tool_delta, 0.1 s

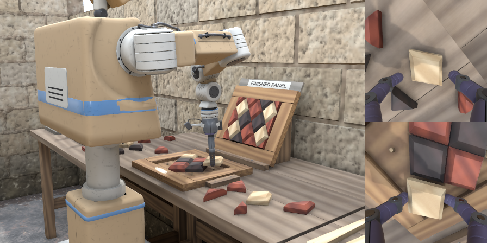R 98 358 1276, 6 100 1, 6 -1 100, 52, tips 0 -35 146, 0 34 147. L -262 369 1681, 0 100 0, 7 0 100, 72, tips 0 44 146, 0 -44 147. Base. Camera 487, 0 17 98, 100 1 0

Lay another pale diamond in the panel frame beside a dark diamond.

R500500511500499500485t500510498i500486497 L500500516500500500497t500499500i500502500 B500500500
